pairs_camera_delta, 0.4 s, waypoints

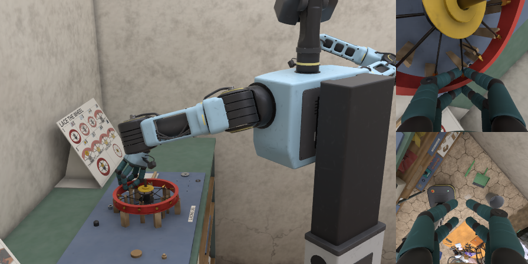R 409 -138 1589, 2 96 29, 80 -19 56, 13, tips 19 -14 131, 19 15 131, -19 15 131, -19 -14 131. L -250 181 1440, -43 90 8, -63 -23 -74, 0, tips 18 10 130, 19 -7 129, -19 -6 129, -19 5 129. Base. Camera 683, -2 -95 -30

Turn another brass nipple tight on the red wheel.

R: position x=-1 y=+0 z=-1 rotation rx=+0.1 ry=+0.0 rz=-0.1 grip=+1 thumb thumb_x=+0 thumb_y=+1 thumb_z=+0 index index_x=+0 index_y=+0 index_z=+0 middle middle_x=+0 middle_y=-1 middle_z=+0 | L: position x=-6 y=+1 z=-8 rotation rx=+27.0 ry=-4.9 rz=-20.2 grip=-1 thumb thumb_x=+0 thumb_y=-13 thumb_z=-6 index index_x=+0 index_y=+19 index_z=-10 middle middle_x=+0 middle_y=+18 middle_z=-10 ring ring_x=+0 ring_y=-17 ring_z=-10 | base forward=+0 left=+0 turn_left=+0.0
